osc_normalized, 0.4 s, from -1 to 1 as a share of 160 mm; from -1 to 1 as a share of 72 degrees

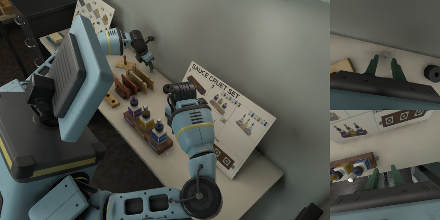R 475 -202 172, 0 1 -100, -1 -100 -1, 34. L 733 327 50, 35 1 -94, 0 -100 -1, 36. Base. Camera 82 -590 897, 44 52 -73, 77 -63 1

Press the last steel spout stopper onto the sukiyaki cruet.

[0.000, 0.000, 0.000, 0.000, 0.000, 0.000, 0.39, 0.057, -0.008, -0.146, 0.000, 0.000, 0.000, 0.35, 0.000, 0.000, 0.000]
